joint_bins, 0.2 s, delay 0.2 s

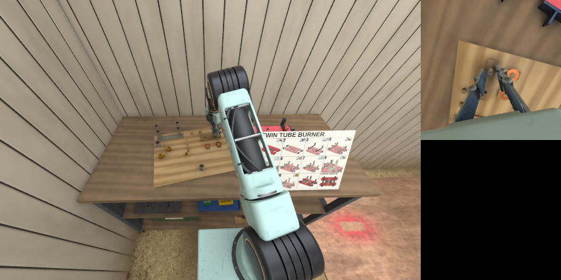R joints -15 58 -11 71 5 48 55, 656 75 59, 7 -8 -99, -76 -65 0, 27. Torso joints 444. Base. Head -2 48. Camera -2 132 728, 66 -2 -75, -3 -100 0

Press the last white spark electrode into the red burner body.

128 128 128 128 128 128 128 49 128 128 128 128 128 128
